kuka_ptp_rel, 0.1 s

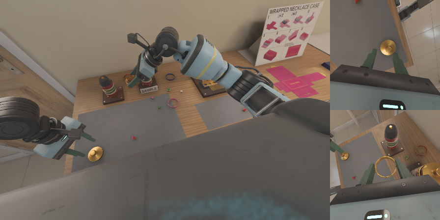R joints 87 25 -57 96 -102 68 -16, 548 12 999, 18 68 -71, 97 -25 1, 57. L joints 113 63 -99 133 91 -78 122, 342 230 912, -10 -13 -99, -80 61 0, 46. Torso joints 433. Base. Camera 165 -20 1328, 50 -15 -85, -28 -96 0

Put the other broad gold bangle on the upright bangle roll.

R: PTP_REL {A1 1.41, A2 -3.92, A3 -0.74, A4 -5.04, A5 -0.53, A6 -0.55, A7 -0.97}
R: GRIP(47.6)
L: PTP_REL {A1 -0.28, A2 -0.03, A3 -0.25, A4 0.40, A5 -0.74, A6 -0.05, A7 0.17}
